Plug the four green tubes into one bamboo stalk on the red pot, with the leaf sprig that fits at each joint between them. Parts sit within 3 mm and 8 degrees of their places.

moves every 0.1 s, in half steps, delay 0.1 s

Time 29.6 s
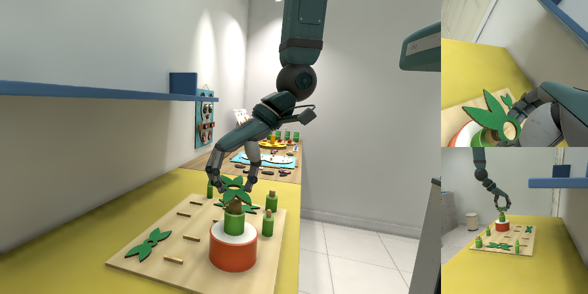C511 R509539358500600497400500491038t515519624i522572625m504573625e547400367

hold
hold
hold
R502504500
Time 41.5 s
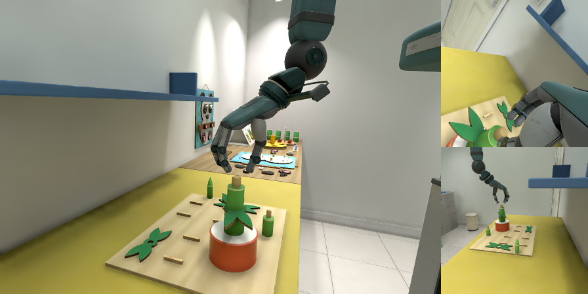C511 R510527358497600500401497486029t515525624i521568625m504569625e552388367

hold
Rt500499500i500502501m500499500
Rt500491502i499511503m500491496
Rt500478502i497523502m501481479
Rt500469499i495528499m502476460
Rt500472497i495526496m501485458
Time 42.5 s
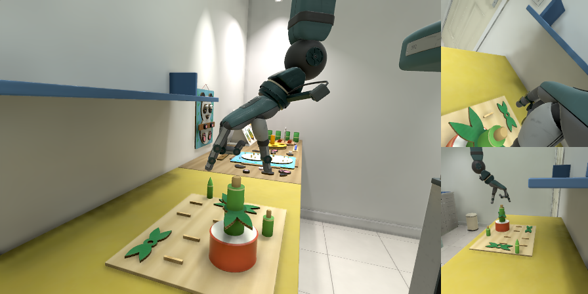C511 R510527358497600500401497486071t515489623i516605624m506544577e552388367

R500500502t500507501i500495501
R501504508498504500500
R502510518494510501500i500495501
R503518534490520503500t500504501i500494502m500500499
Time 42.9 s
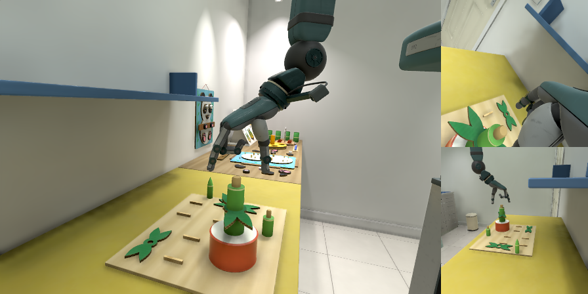C511 R510528359496600499401496489062t515495624i515601625m506544575e551389368

R504526547488528503500t500501500i500498501
R505532555486532505500t500499500i500499500
R507534559484534505500t500499500
R507532559483534507500
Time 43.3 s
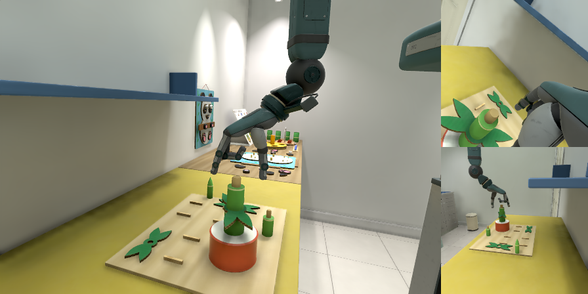C511 R511534369492599489401494512061t515495624i515598626m506544574e548396376

R507532559483534507500
R509534561483534507500
R509534561483534507500
R509534561485534509500
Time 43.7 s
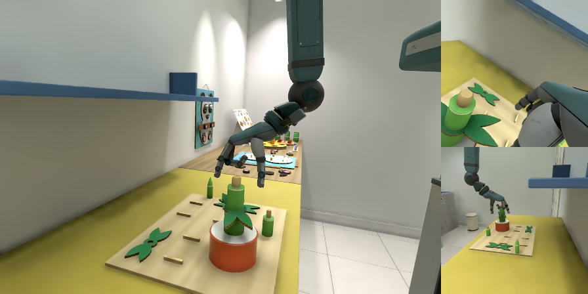C511 R512541381484597480407492537061t515495625i515598625m506544574e545405385

R507532561485532509500
R509534559485532509500
R509534559483532509500
R509534559483534511500
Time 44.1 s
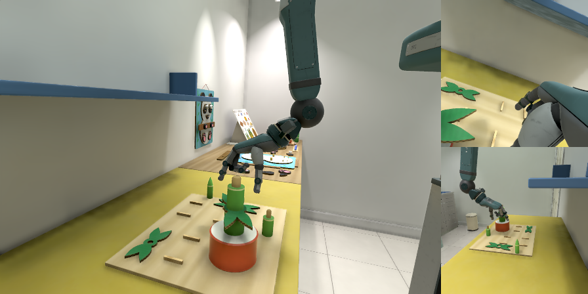C511 R513547391474593474417492556061t515495625i515598625m506544574e544412392

R509534559485532511500
R509534559485532511500
R509534559485532511500
R511534559485530513500
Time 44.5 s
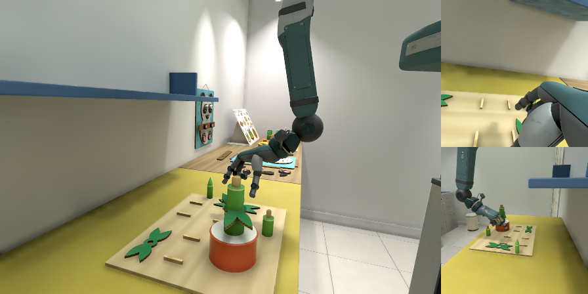C511 R514555404459586471436495576061t515495625i515598625m506544574e545425403

R511534557485530513500
R509536555485528513500
R507536551487526511500
R505536537491518507500
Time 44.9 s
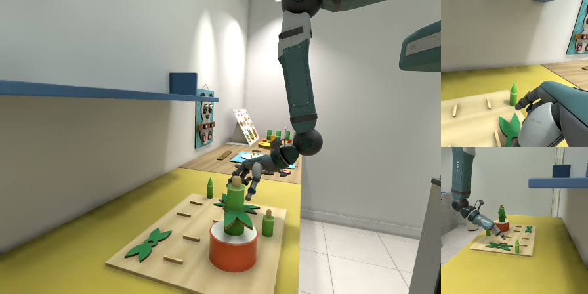C511 R515561414447580472451499587061t515495625i515598625m506544574e548433409

R504530520
R503518508500502502500
hold
hold
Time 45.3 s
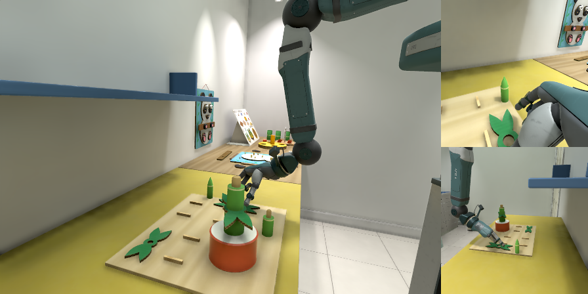C511 R516566418443577473457500590061t515495625i515598625m506544574e550440412

hold
R500500500
hold
R500508500
R500518500
R500528500t500502500i500497500
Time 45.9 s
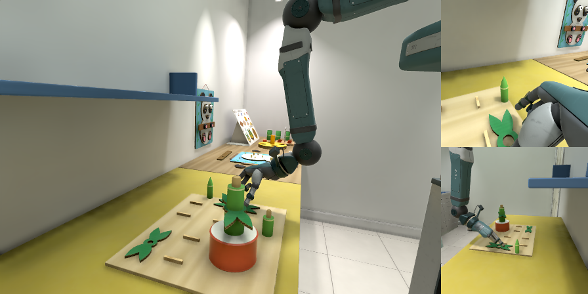C511 R516567418443577473457500590061t515495625i515598625m506544574e550441412

R500530500t500506501i500493501m500500499
R500524500t500501500i500498500m501500500
R500512500t500506501i500494501m500500499
Rt500499500i500499500m500500501
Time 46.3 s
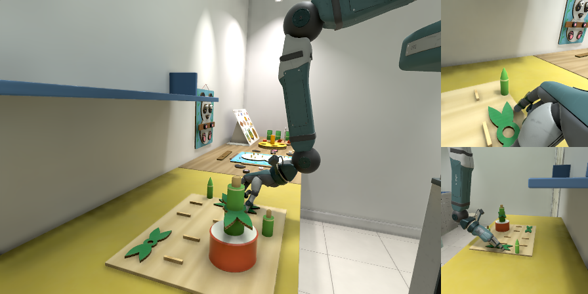C511 R515572418443577473457500590056t516498625i515594626m506544573e551446412

Rt499505501i500495501m500500499
Rt499507501i500493501m500500497
Rt499510501i500491501
R502502502m500500497
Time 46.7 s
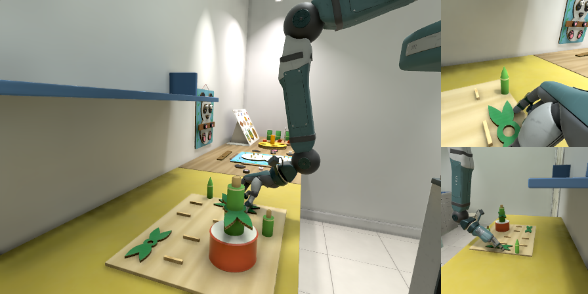C511 R516572417443577472456500590051t516501626i515590627m506544572e551446412

Rt499506500i500495500m500500497
R502504502m500500497
Rt499503500i500497500m500500497
R500506502t498504499i500497499m500500497
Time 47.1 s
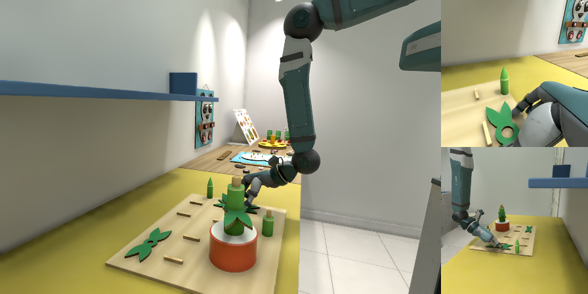C511 R516572418443577473457499590042t517507626i516584627m506544568e551446412

R500508502i500496499m500500497
R498510502t498505499m500500497
R496512500t498507499i500493498
R496516500t498508499m500501498
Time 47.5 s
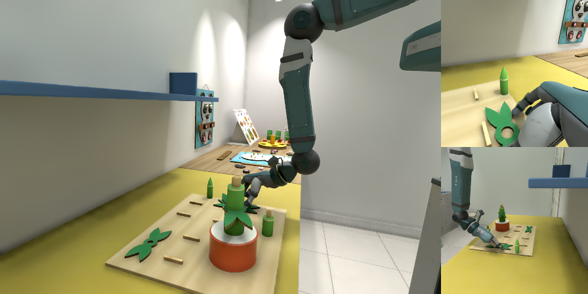C511 R515573418442577473457499590040t518508625i517582626m506544564e551447412

R494518499i499494498
R494520499i499495498
R494522499
R494524499
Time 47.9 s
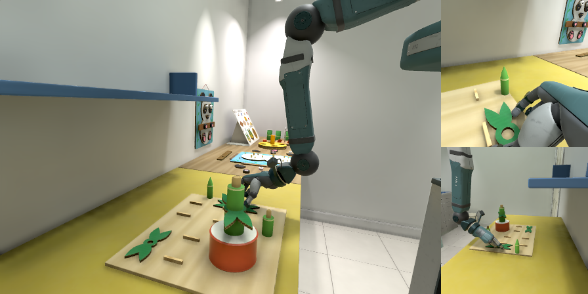C511 R515573418442577473457499590036t521511624i517580623m506545563e551448412

R496526500
Rt494505500i499498499
Rt493500500i498502499
Rt493498501i498504500m500499502
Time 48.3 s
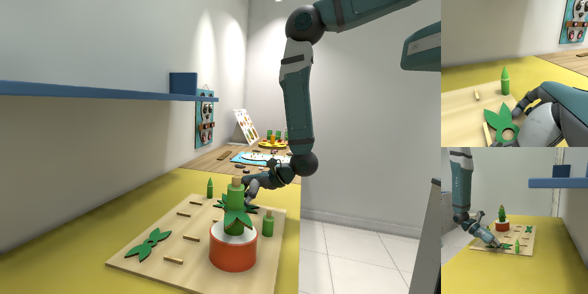C511 R514574418442576473457499590033t523513624i518578622m506545563e551448411

hold
Rt493498500i498502500m500499503
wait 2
Rm500500502
hold
R500522502
hold
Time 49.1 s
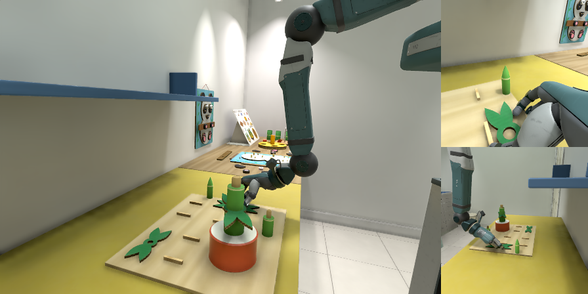C511 R514574418442576472456499590035t524511624i517579620m506544568e551448411

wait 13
R500514502t491499500i498502501m500500501
R500504502t492497500i498505503m500500503
R500496502t492493500i498509504m500500506
R502490502t495493500i499510504m500500506
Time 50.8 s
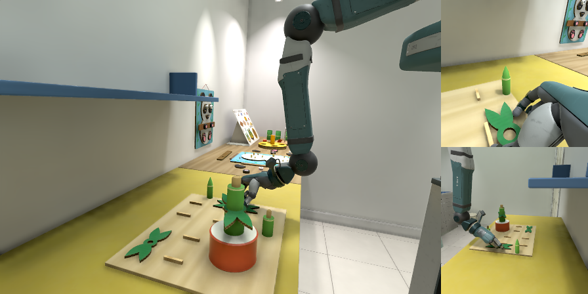C511 R514573418443577472456500590039t519509624i516582623m506544571e551447411

R503492506500502498500t495493500i499510502
R507496511i500504501
R509500515500504500500t499499500i500501500
R509500517500504500500i500499500
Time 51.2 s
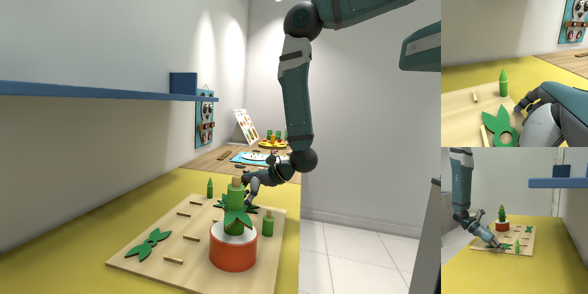C511 R515572419443578473457500590050t515503624i515591625m506544574e551446412

R509500517500504500500
R507500515500504500500t501502499i500496496
R505500509t501508493i501488483
R502498502t501512483i501489483
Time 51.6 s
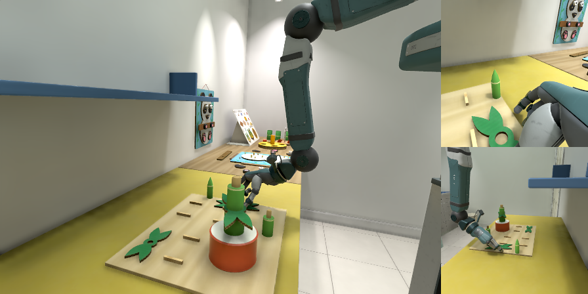C511 R516572423442577475460500592046t516505623i515587623m506544575e552446415

R500494498i500498492
R496492496t499502492i500499497
R493494491500498500500t499498500i500500499
R491498487500496500500t499502502i501495497m500500499
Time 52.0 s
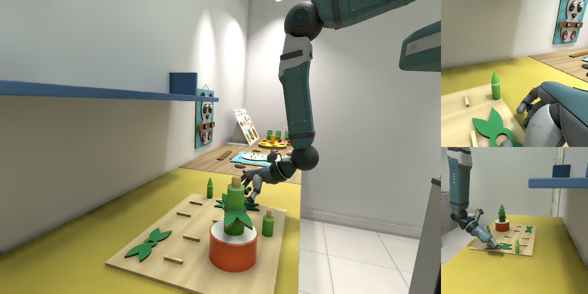C511 R516571422442577475460500592032t516515608i516579609m506544575e552445415

R491500487500496500500t500502498i500499499m500500499
R491500489500496500500t500505498i500497500
R493500491t500501497i499501500m500500501
R497502494i500501500m500500501
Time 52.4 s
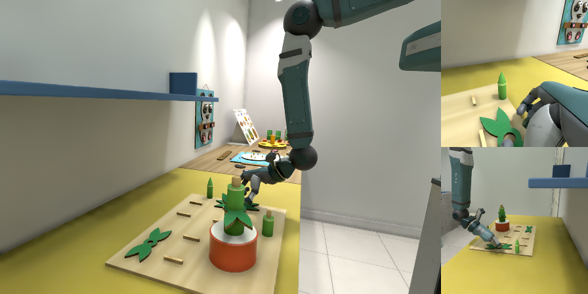C511 R514570420443577473457500591027t516518608i516576608m506544574e551444413

hold
Rt500499500
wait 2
R498510496500498500500
R497520492
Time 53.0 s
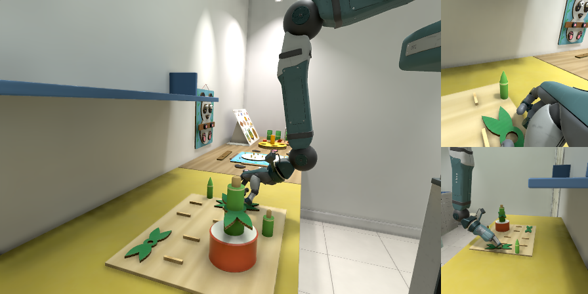C511 R514571419443577473457500590029t516517607i516577608m506544575e551444412

R497526494500498500500
R498526496
R500518498
hold
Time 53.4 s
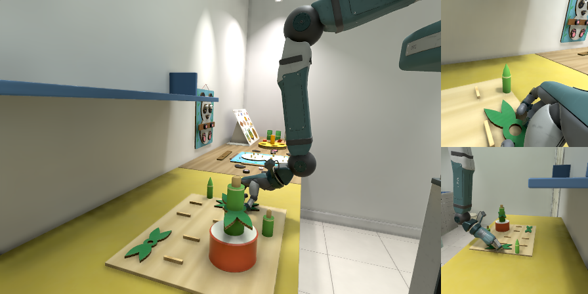C511 R513576418443577472456500590029t516517607i516577608m506544575e551450411

hold
hold
Rt500505500i500495500
hold
Ri500495500
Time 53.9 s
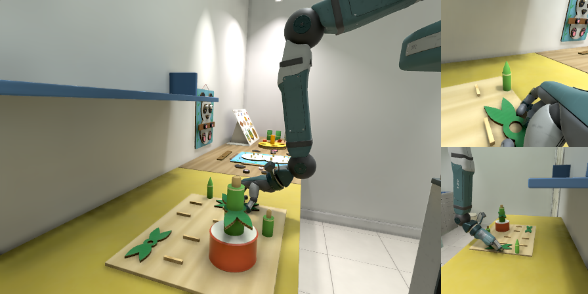C511 R513576418443577472456500590026t516518607i516575608m506544575e551450411

Rt501503500i501495500
Rt500502500i500495500
R500502502t500501500i501495500
Rt499499499i500499499m500500499
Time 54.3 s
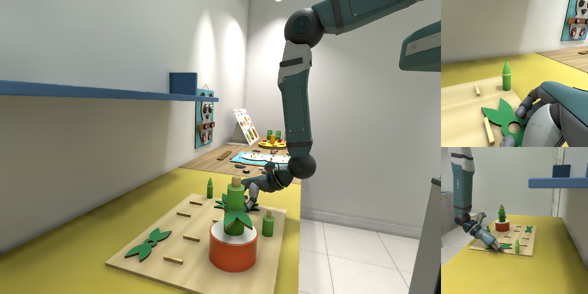C511 R513576418443577472456500590021t517521607i517569608m506544574e551450411

Rt499502499i500498499m500500497
Rt500505499i501496498
Rm500500497
Rt500507498i501493498m500500497
Rm500500497
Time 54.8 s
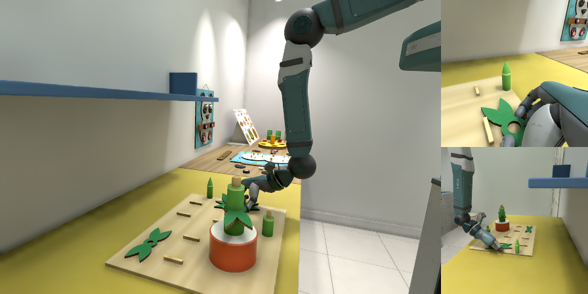C511 R514576418443577472456500590020t517522607i517569607m506544571e551450411

Rm500500497
Rm500500497
hold
Rm500500497
hold
Rm500500497
hold
R500500500
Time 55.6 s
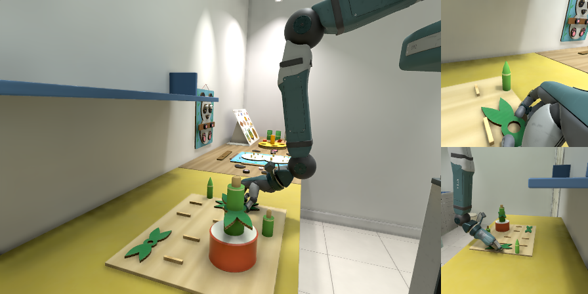C511 R514576418443577472456500590020t517522607i517570608m506544565e551450411

R498492500t499506498m500501499
R498480498t499505498
R499458494500498500500t499503499i501495499
R499440484500496500500t500502499m500500501
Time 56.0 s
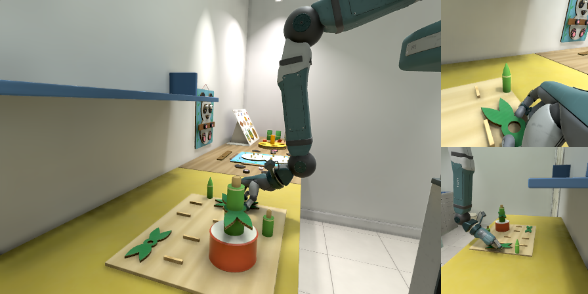C511 R513574418443577472456500590020t517522607i517570608m506545563e551448411

R496428457500490500500m500500502
R492426429500484500500t500503499i501495498
R490428413500480500500t500504498i501494497m501500500
R489434405500478500500t500505498i501493497m500500499
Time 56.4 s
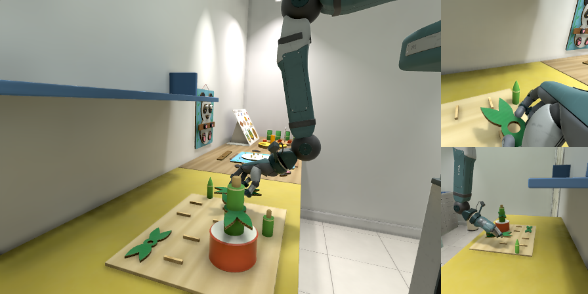C511 R513558407446578468449500586020t517522607i517570608m506545565e546431404

R489436403500476500500
R489436401500476500500t500506498i501492497m500500499
R489436401500476500500
R489436401498476500500
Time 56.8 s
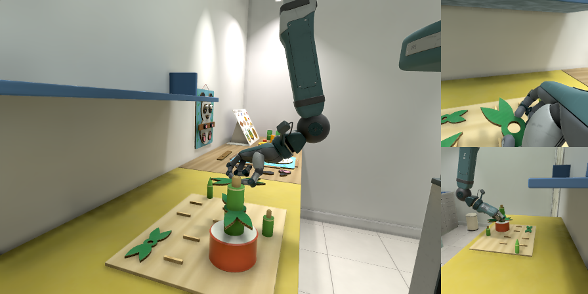C511 R511546390451578460436500577020t517522607i517570608m506545563e543421393

R491436401498476500500
R491438403500476500500
R491448403500476500500
R490460409498478500500
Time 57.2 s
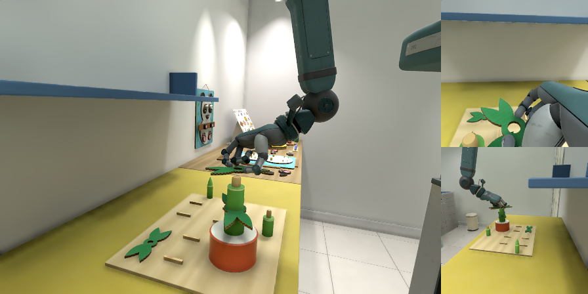C511 R510533370459578452424500565020t517522607i517570608m507545563e544407379

R493492439498486500500
R498518474
R501522494t500505498i501493498
Rt500503498i501495498
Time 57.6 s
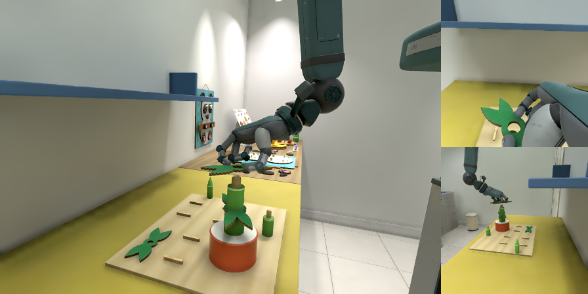C511 R509530357465578448418500557020t517522607i517570608m507545563e545403370

R500502498t499502499i500496499m500500501
Rm500500502
hold
R500504500t500502499
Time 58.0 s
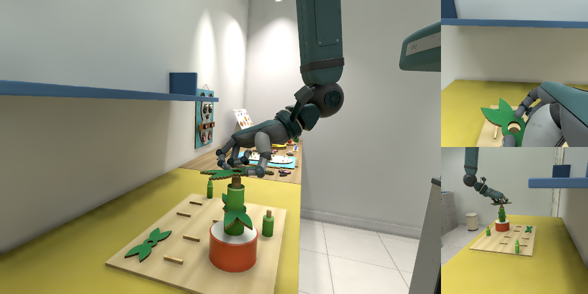C511 R508531357464578448418500557020t517522607i517570608m507545564e545405370

R500508500
R500510500
R500512500
R500516500
